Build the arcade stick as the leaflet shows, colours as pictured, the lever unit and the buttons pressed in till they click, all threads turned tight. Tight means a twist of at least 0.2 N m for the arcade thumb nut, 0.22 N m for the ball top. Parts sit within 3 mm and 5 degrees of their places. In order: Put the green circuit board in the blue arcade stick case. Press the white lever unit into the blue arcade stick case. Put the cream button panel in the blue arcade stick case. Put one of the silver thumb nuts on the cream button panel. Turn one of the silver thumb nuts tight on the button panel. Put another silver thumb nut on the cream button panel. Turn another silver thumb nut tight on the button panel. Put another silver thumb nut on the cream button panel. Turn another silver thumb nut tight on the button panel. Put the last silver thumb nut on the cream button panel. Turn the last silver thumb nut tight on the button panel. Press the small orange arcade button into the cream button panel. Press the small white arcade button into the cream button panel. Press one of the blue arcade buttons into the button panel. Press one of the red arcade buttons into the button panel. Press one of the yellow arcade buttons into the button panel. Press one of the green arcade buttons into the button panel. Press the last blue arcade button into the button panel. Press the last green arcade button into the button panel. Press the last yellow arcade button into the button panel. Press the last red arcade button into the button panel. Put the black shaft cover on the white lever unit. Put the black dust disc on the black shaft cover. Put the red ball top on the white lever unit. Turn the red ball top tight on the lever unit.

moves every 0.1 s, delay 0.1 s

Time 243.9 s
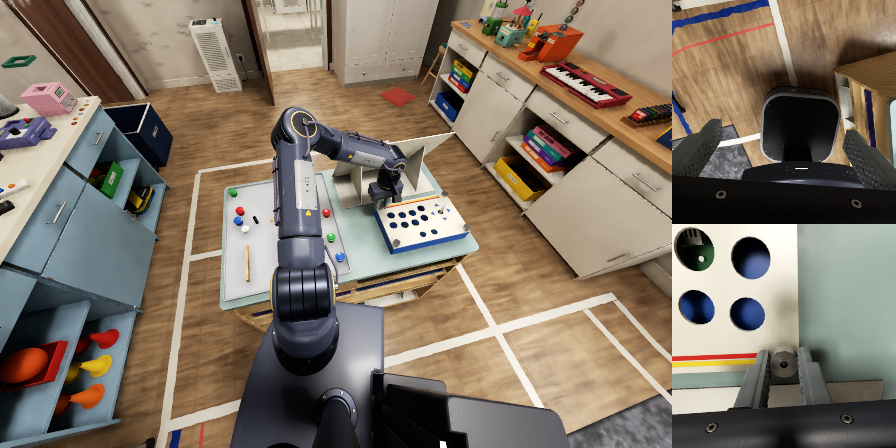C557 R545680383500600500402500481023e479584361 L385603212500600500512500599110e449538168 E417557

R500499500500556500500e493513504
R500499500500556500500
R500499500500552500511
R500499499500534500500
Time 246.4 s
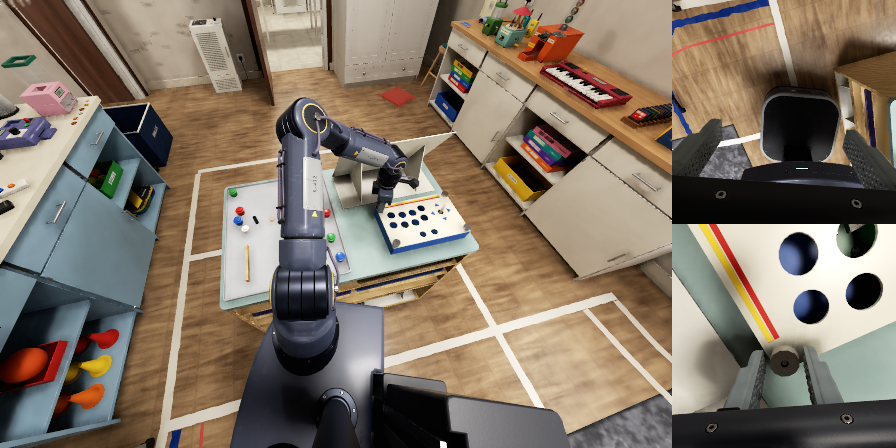C557 R545679383500600500496500400034e485577358 L385603212500600500512500599110e449538168 E417557

R500499499500443500500
R501499499500442500500e509493495
R500499498500442500500
R500499499500443500500
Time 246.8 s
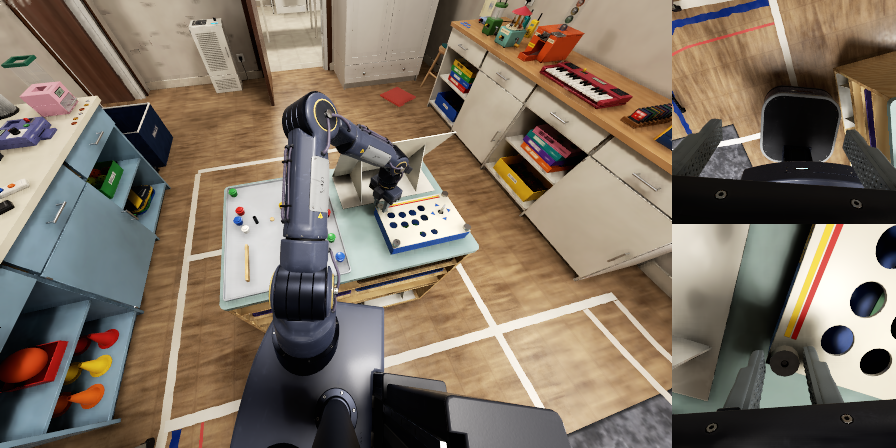C557 R545679383500600500570500429034e489573355 L385603212500600500512500599110e449538168 E417557

R501499499500444500500
R501499500500444500500
R500499500500443500500
R500499499500442500500
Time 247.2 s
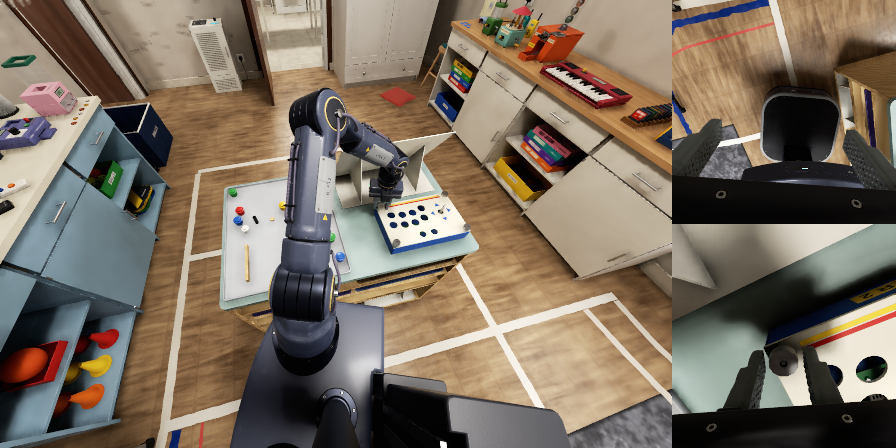C557 R545679383500600500600500502034e494569353 L385603212500600500512500599110e449538168 E417557

R500499499500443500500
R500499499501444500500
R500499499501444500500
R501499498500444500500
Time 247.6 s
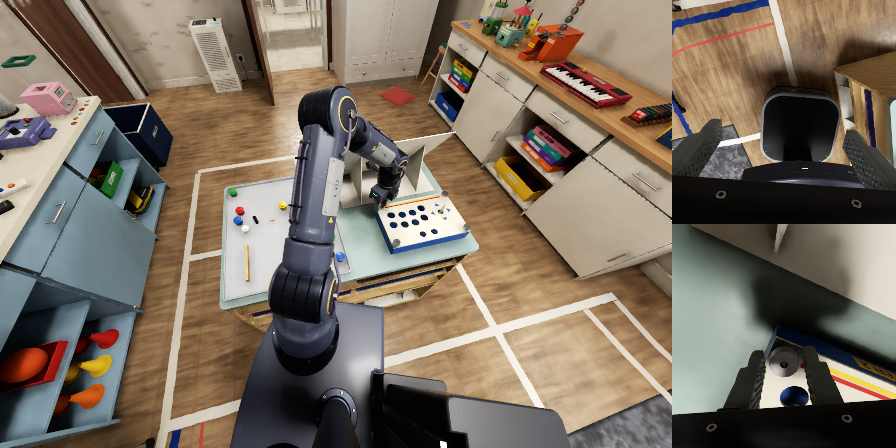C557 R544679383500600500566500575034e499566350 L385603212500600500512500599110e449538168 E417557

R501499499500444500500
R501499499500446500466
R500499499500465500500
R500499499500484500500
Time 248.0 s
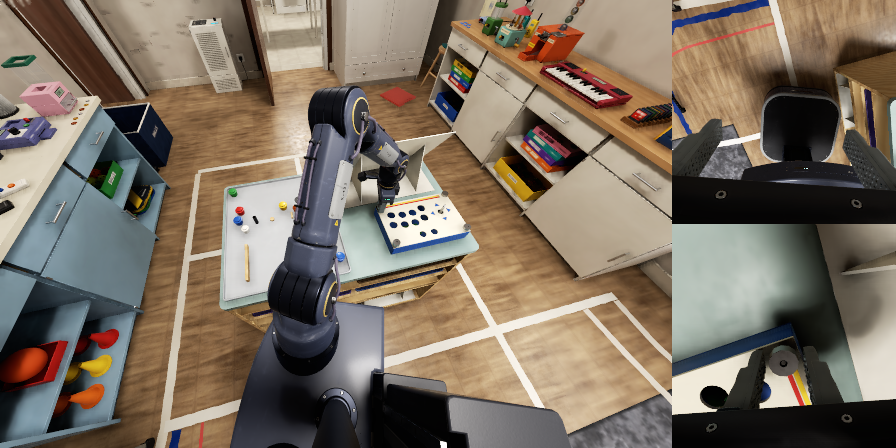C557 R545679383500600500493500600034e504564347 L385603212500600500512500599110e449538168 E417557

hold
hold
hold
hold
R500499499501508500500e496501503
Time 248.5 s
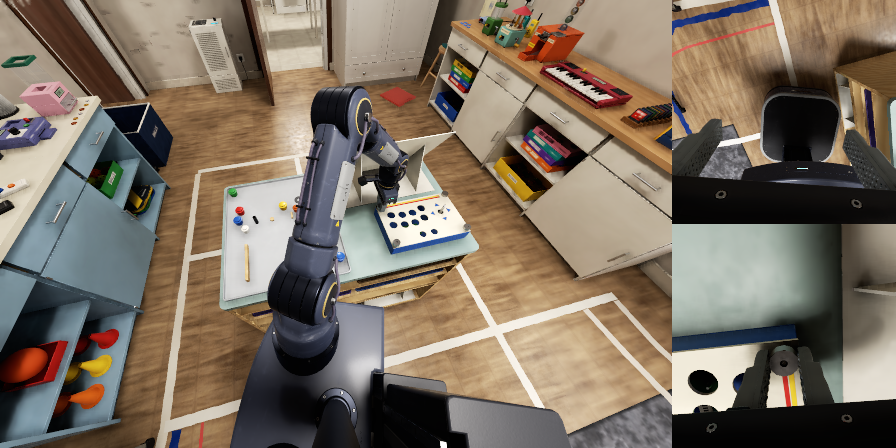C557 R545679383500600499479501598024e504564346 L385603212500600500512500599110e449538168 E417557

R500499499501517500500
R500499499500532500500
R500499499500545500500
R500499499500551500500
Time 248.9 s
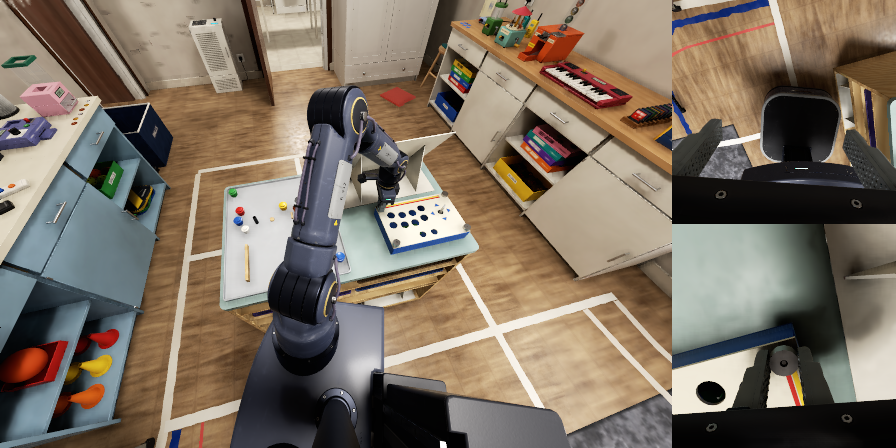C557 R545679383500600500503500600024e502565348 L385603212500600500512500599110e449538168 E417557

R500499499500553500500
R500499499500552500500
R500499499500552500500
R500499499500552500500
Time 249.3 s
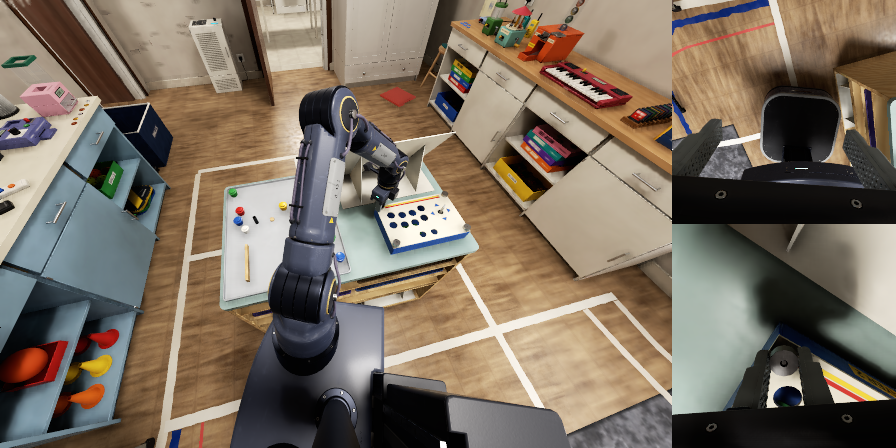C557 R545679383500600500570500572024e498567350 L385603212500600500512500599110e449538168 E417557

R500499499500553500500
R500499499500552500500
R500499499500552500500
R500499499500554500500e488510507
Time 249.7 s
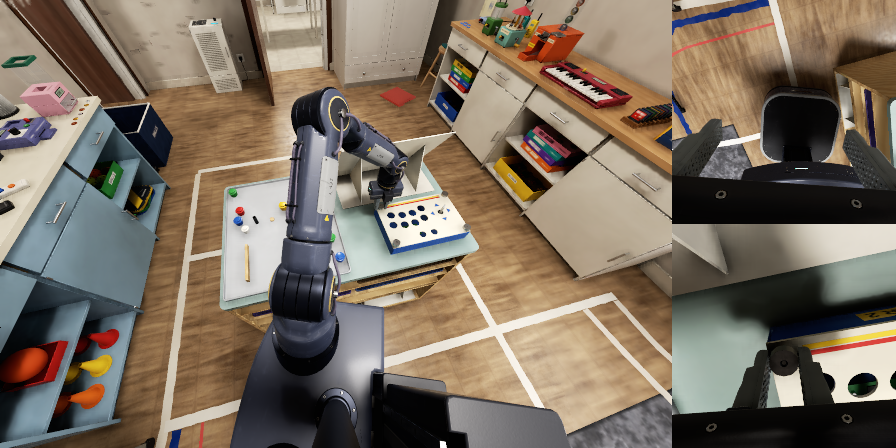C557 R544679383500600500600500505024e494569352 L385603212500600500512500599110e449538168 E417557

R500499499500552500500
R500499499500552500500
R500499499500553500500
R500499499500552500500
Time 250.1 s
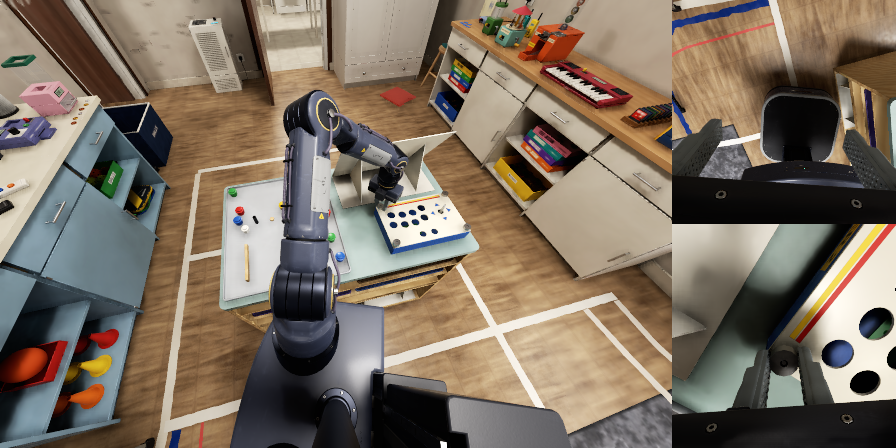C557 R544679383500600500576500434024e489572355 L385602212500600500512500599110e449538168 E417557

R500499499500553500500
R500499499500552500500e489511507
R500499499500552500500
R500499499500552500500
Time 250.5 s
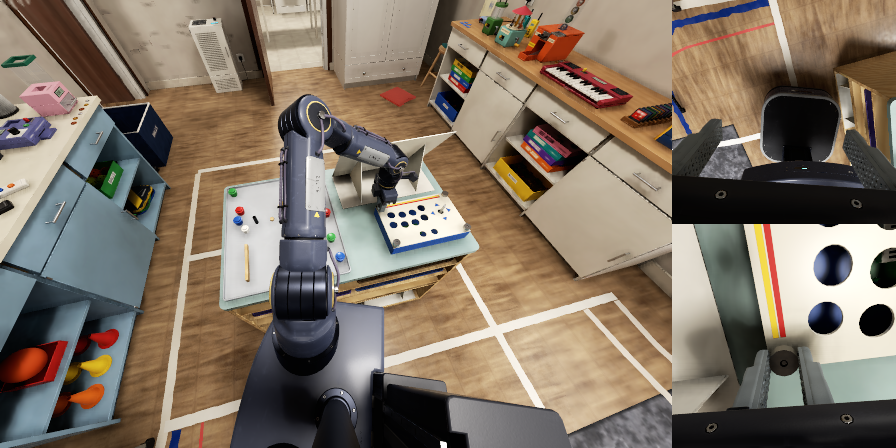C557 R544679383500600500510500401024e485576357 L385602212500600500512500599110e449538168 E417557

R501499499500550500500
R501499499500543500500
R501499499500534500500
R501499499500528500500
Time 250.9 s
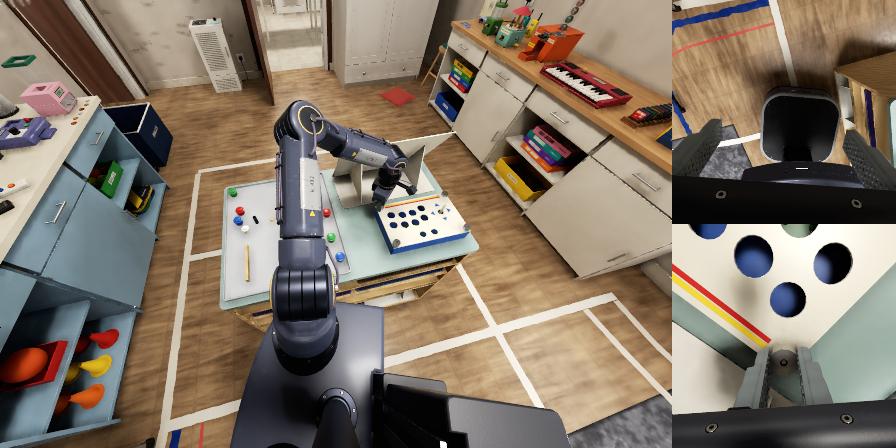C557 R544679383500600500444500417023e482580359 L385603212500600500512500599110e449538168 E417557

R501499499500525500500e494507503
R501499499500516500500
hold
R501499499500501500500
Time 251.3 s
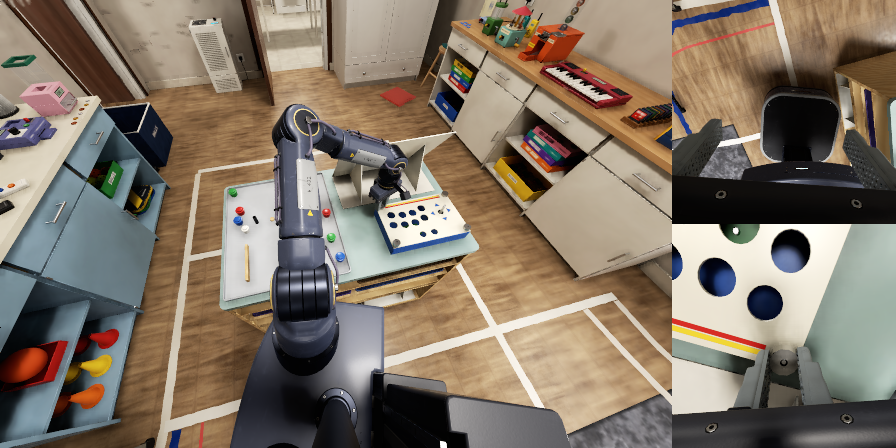C557 R545679383500600500419500441023e480582360 L385603212500600500512500599110e449538168 E417557

hold
R501499498500502500500
R501499498500511500500
R501499498500521500500
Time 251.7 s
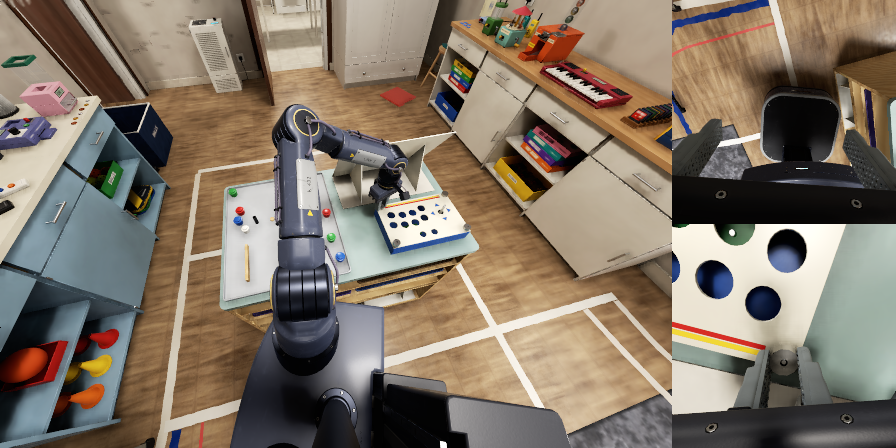C557 R545679383500600500417500444023e480582360 L385603212500600500512500599110e449538168 E417557

R501499498500527500500
R500499498500526500500
R500499498500518500500
hold
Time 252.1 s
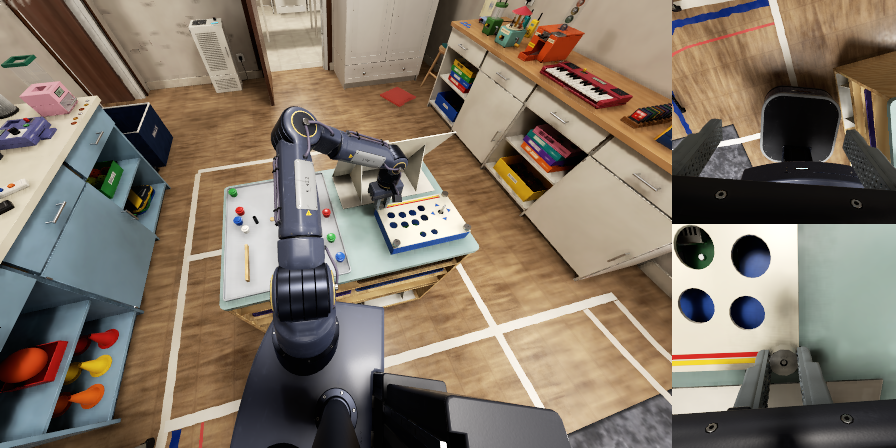C557 R545679383500600500403500475023e479584361 L385603212500600500512500599110e449538168 E417557

hold
hold
R500499498500501500515
hold
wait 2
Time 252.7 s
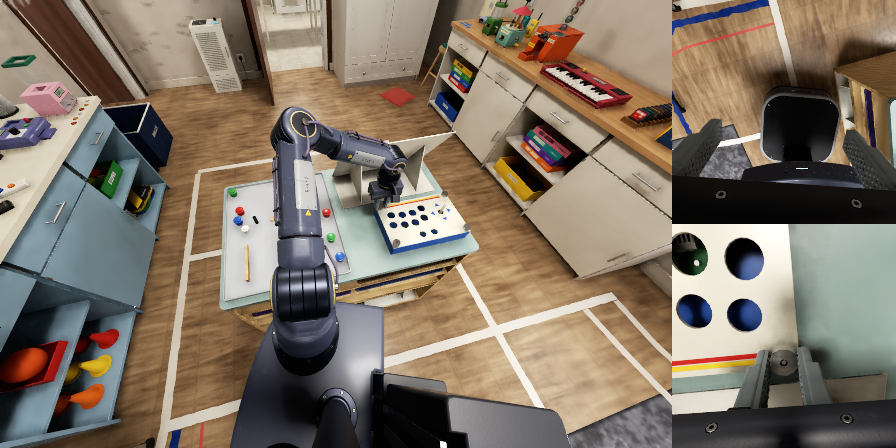C557 R544679383500600500403500478025e479584361 L385603212500600500512500599110e449538168 E417557

hold
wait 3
R501493500
R501485500
R501471499
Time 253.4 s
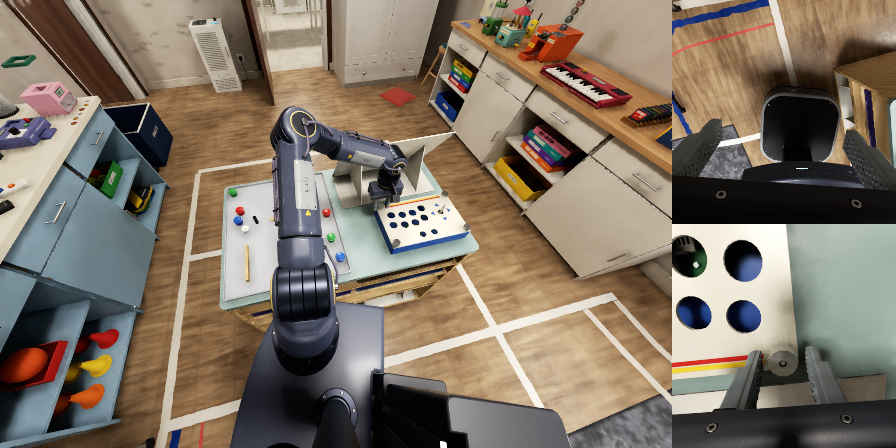C557 R545678383500600500402500478038e479584361 L385603212500600500512500599110e449538168 E417557

R500460499e494481490
R500450499
R499448499500500500497
R497453495
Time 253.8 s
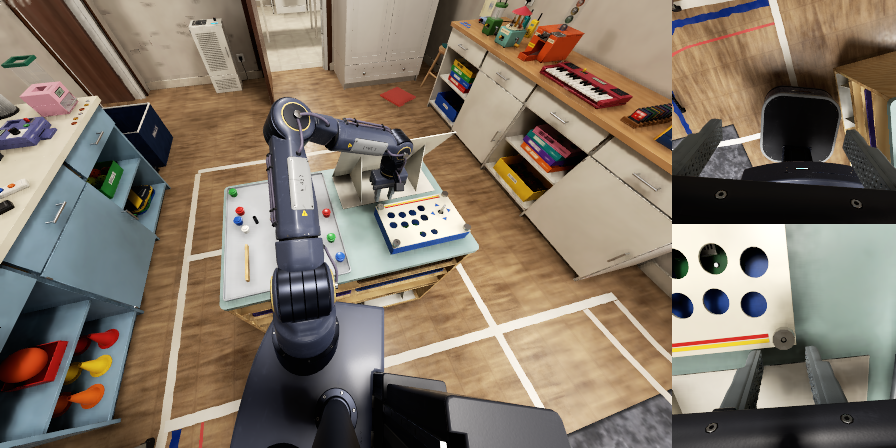C557 R545663383500600500402500478038e477576357 L385603212500600500512500599110e449538168 E417557

R491462490
R481475480
R472486474e477476475
R462496477499499500500
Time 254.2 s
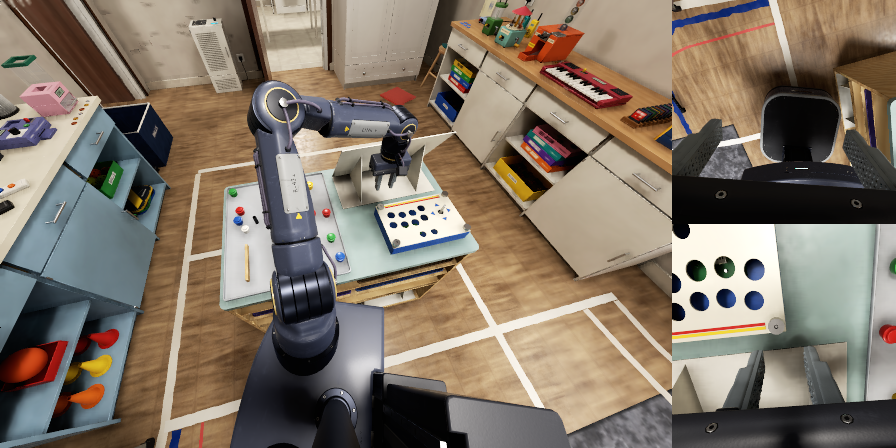C557 R540647379500600501402500478035e472564348 L385603212500600500512500599110e449538168 E417557

R455501487499497500500
R450504499500496500500
R448505508500495501500
R448505513500495501500e469504486
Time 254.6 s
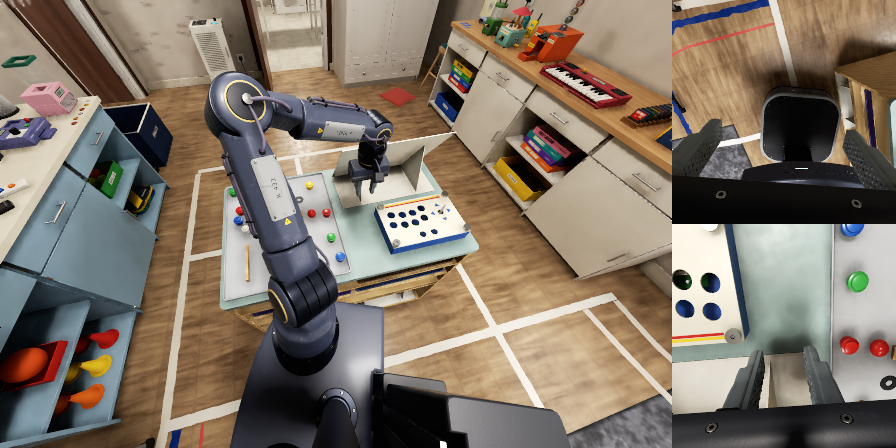C557 R523647373501600500403501475035e460557337 L385603212500600500512500599110e449538168 E417557

R449505514500495500500
R449505513500495500500
R448505513500495501500
R449505513500495501500
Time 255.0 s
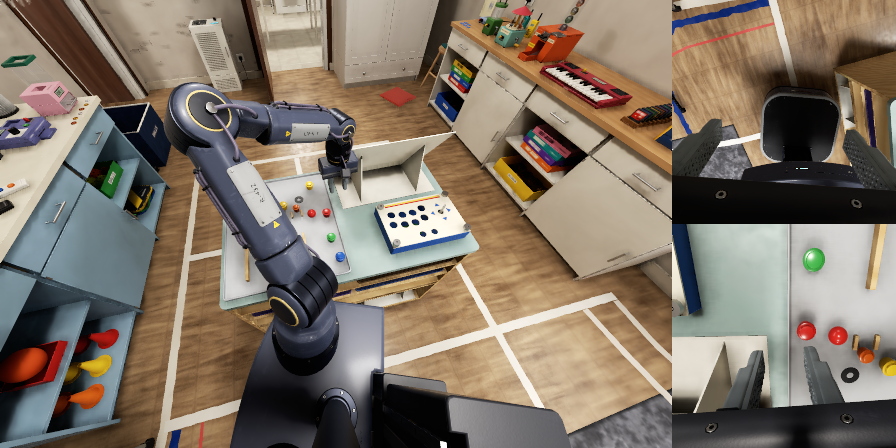C557 R501649379501600500405501468035e447559331 L385603212500600500512500599110e449538168 E417557

R448506514500494501500
R450508513500494500500
R450513513500494500500
R456523511500494500500
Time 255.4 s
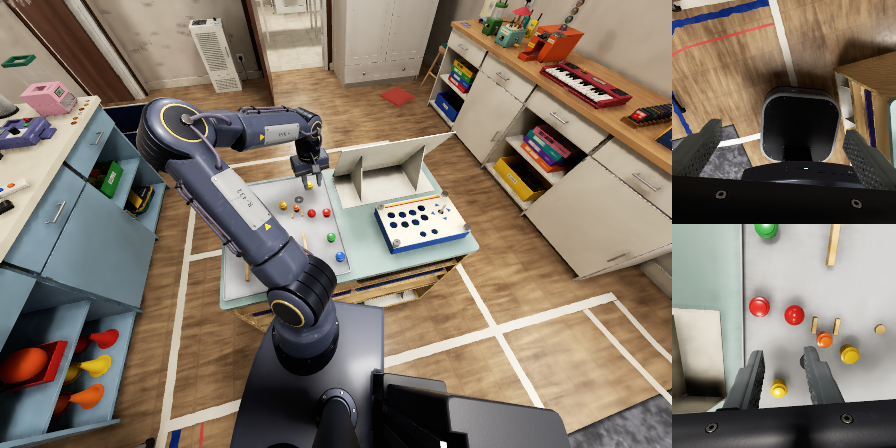C557 R479652385500600500408500460035e438562326 L385603212500600500512500599110e449538168 E417557

R464532510500494501500e482522506
R475539507500494501500
R487540504501495501500
R495531501501496500500
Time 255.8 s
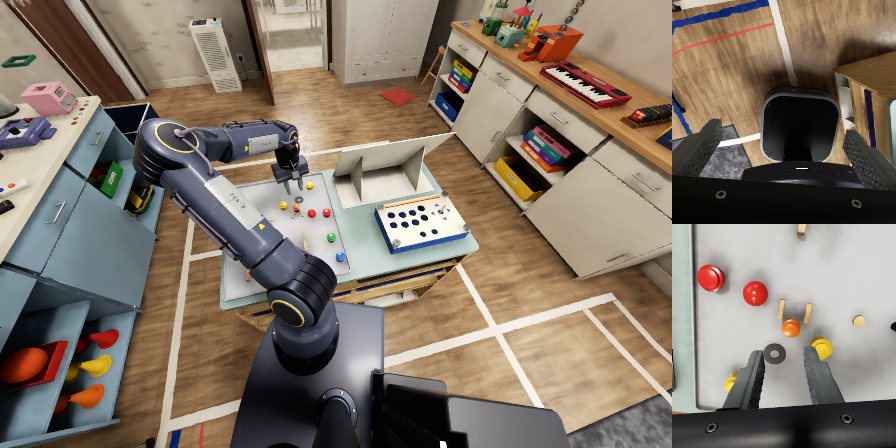C557 R463665390500600499412500452035e431571328 L385603212500600500512500599110e450538168 E417557

R499519499
R500508499
R501502499
hold
